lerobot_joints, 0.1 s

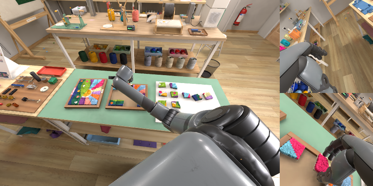R joints 22 16 -19 88 -8 -84 57, 636 -249 65, -1 0 -100, 82 -57 -1, 43, tips 17 17 124, 26 76 125, 6 76 125, -13 42 57. L joints -13 107 14 123 68 -89 102, 484 477 308, 0 1 -100, -39 -92 -1, 96, tips 17 13 122, 29 -106 123, 6 -107 125, -18 -107 121. Torso joints 682. Base. Head -31 50. Camera 116 -39 632, 54 -33 -77, -52 -85 0
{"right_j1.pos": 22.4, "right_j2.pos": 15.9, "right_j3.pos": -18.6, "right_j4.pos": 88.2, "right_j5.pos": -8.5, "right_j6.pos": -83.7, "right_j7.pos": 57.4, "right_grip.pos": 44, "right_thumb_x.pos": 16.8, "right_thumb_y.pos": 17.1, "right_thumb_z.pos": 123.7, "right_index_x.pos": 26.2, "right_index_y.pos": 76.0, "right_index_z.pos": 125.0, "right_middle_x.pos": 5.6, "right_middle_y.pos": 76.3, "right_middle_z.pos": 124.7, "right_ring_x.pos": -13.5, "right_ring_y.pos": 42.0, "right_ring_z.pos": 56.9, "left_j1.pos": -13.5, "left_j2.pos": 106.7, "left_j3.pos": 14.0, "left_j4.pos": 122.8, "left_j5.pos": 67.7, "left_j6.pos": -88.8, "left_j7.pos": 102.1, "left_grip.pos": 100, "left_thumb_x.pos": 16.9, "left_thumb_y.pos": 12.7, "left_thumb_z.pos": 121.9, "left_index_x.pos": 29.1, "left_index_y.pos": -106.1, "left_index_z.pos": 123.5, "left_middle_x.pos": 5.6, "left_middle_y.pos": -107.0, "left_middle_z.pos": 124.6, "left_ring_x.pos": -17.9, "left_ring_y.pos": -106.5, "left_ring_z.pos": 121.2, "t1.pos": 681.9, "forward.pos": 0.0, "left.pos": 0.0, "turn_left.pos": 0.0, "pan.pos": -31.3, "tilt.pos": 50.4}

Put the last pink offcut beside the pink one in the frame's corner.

{"right_j1.pos": 26.9, "right_j2.pos": 13.6, "right_j3.pos": -20.0, "right_j4.pos": 81.3, "right_j5.pos": -9.5, "right_j6.pos": -82.4, "right_j7.pos": 60.1, "right_grip.pos": 29, "right_thumb_x.pos": 17.8, "right_thumb_y.pos": 27.3, "right_thumb_z.pos": 122.5, "right_index_x.pos": 25.3, "right_index_y.pos": 70.5, "right_index_z.pos": 124.4, "right_middle_x.pos": 5.6, "right_middle_y.pos": 70.7, "right_middle_z.pos": 123.6, "right_ring_x.pos": -13.3, "right_ring_y.pos": 41.7, "right_ring_z.pos": 57.1, "left_j1.pos": -13.5, "left_j2.pos": 106.6, "left_j3.pos": 14.1, "left_j4.pos": 122.9, "left_j5.pos": 67.7, "left_j6.pos": -89.0, "left_j7.pos": 102.0, "left_grip.pos": 100, "left_thumb_x.pos": 16.9, "left_thumb_y.pos": 12.7, "left_thumb_z.pos": 121.9, "left_index_x.pos": 29.1, "left_index_y.pos": -106.1, "left_index_z.pos": 123.5, "left_middle_x.pos": 5.6, "left_middle_y.pos": -107.0, "left_middle_z.pos": 124.6, "left_ring_x.pos": -18.0, "left_ring_y.pos": -107.0, "left_ring_z.pos": 121.0, "t1.pos": 681.9, "forward.pos": 0.0, "left.pos": 0.0, "turn_left.pos": 0.0, "pan.pos": -31.2, "tilt.pos": 50.4}
